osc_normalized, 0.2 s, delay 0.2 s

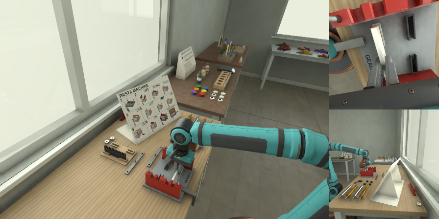R 514 15 66, 0 0 -100, 100 0 0, 7. Base. Camera 358 576 740, 34 -78 -53, -90 -43 6

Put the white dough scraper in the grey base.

[0.004, 0.007, -0.007, 0.000, 0.000, 0.000, 1.00, 0.000, 0.000, 0.000]
